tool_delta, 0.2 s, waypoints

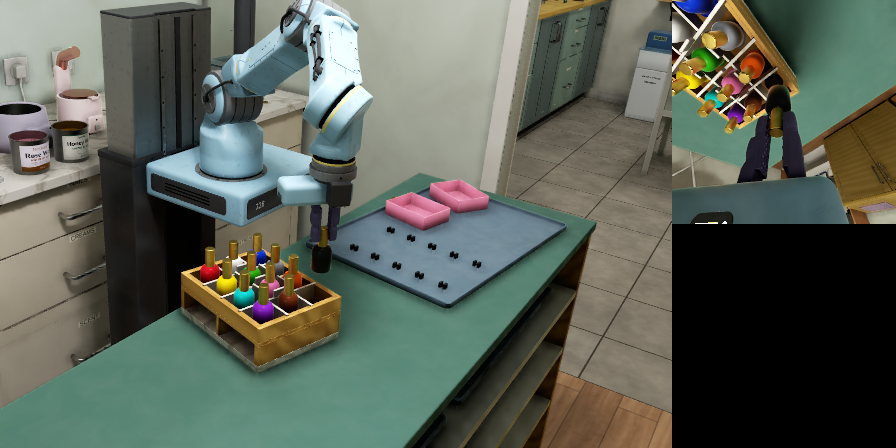R 22 466 1006, 0 100 1, 95 0 31, 14. Base. Camera 1524, 3 41 91, 100 -7 0

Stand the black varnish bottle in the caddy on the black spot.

R492486510500500501486 B500500500
